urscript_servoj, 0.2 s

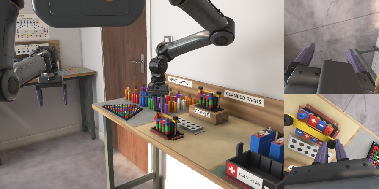R joints 18 57 -55 111 -70 -40 149, 289 -293 110, 0 0 -100, 41 91 0, 24. L joints -27 7 -13 130 0 -102 15, 261 187 184, 0 0 -100, 0 -100 0, 94. Torso joints 720. Base. Camera -907 2 523, 95 -17 -27, -18 -98 -2
servoj([0.3212, 0.9984, -0.9660, 1.9288, -1.2161, -0.7048, 2.5919]) # right
rq_move(189) # right
servoj([-0.4729, 0.1227, -0.2345, 2.2661, 0.0008, -1.7787, 0.2632]) # left
rq_move(0) # left
set_torso([0.720])
set_base([0.000, 0.000, 0.0000])

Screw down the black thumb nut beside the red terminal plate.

servoj([0.3082, 0.9916, -0.9477, 1.9221, -1.2197, -0.7084, 2.8875]) # right
rq_move(148) # right
servoj([-0.4723, 0.1226, -0.2345, 2.2627, 0.0008, -1.7755, 0.2633]) # left
set_torso([0.721])
set_base([0.000, 0.000, 0.0001])
